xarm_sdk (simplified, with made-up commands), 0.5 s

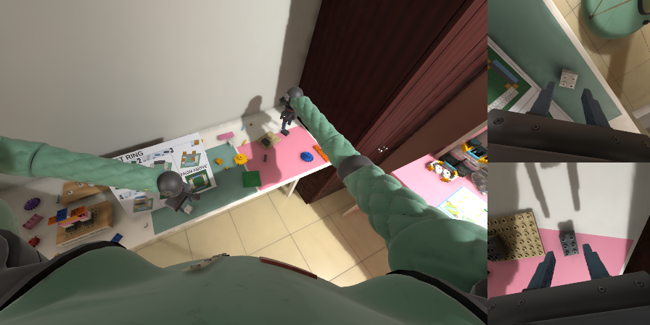R 965 -181 68, 0 0 -100, 76 -65 0, 47. L 413 297 69, 0 0 -100, -93 37 0, 45. Base. Head 5 55. Camera 137 10 846, 56 5 -82, 9 -100 0
right.set_servo_cartesian([964.9, -180.9, 67.6, 179.9, 0.1, 49.6])
right.set_gripper_position(361)
left.set_servo_cartesian([412.7, 296.8, 69.1, 179.8, -0.1, -111.7])
left.set_gripper_position(350)
base.move(0.0, 0.0, 0.0)
head.move(5.0, 55.0)

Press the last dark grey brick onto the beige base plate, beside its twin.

right.set_servo_cartesian([964.9, -180.9, 66.8, 179.8, 0.1, 49.7])
left.set_servo_cartesian([412.2, 297.2, 65.0, 180.0, -0.1, -111.6])
